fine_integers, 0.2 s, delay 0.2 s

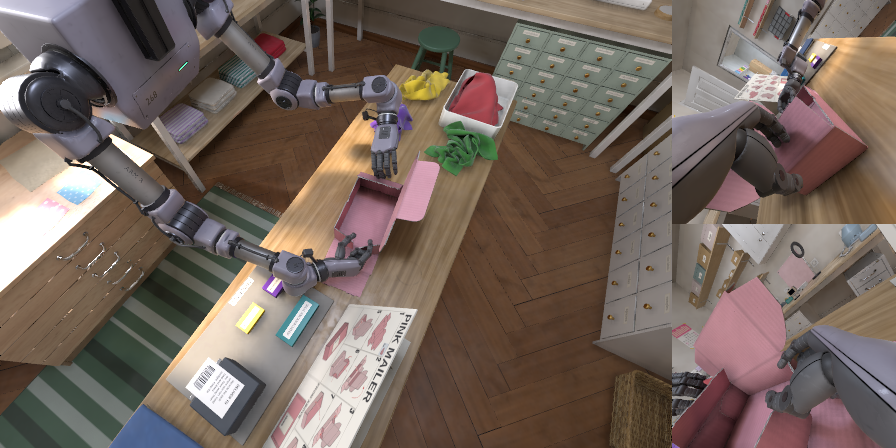R 594 -68 864, 12 98 -16, 99 -13 -1, 22, tips 20 22 124, 23 73 125, 5 44 73, -11 40 65, -27 38 58. L 589 178 907, 33 -30 -90, 5 95 -30, 49, tips 16 -14 125, 23 -77 125, 5 -79 125, -14 -80 122, -35 -80 109. Base. Camera 680 -464 1669, -19 46 -87, 94 35 -2
59426,-6798,86361,-14285,-12528,-12097,2167,1954,2192,12402,2284,7324,12549,500,4395,7263,-1135,4042,6518,-2719,3817,5808,58896,17814,90674,-88,27659,-4329,4910,1562,-1395,12485,2321,-7700,12505,500,-7910,12542,-1372,-7984,12165,-3503,-8023,10946,0,0,0

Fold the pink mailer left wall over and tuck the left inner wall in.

58930,-6695,85569,-14349,-12457,-11984,2852,1550,1700,12369,2360,7566,12532,500,4341,7211,-1137,4041,6528,-2727,3836,5772,58554,15081,87540,134,27843,-2938,5089,1614,-1465,12433,2321,-8000,12605,500,-7878,12564,-1358,-7914,12161,-3482,-8026,10946,0,-12,-4
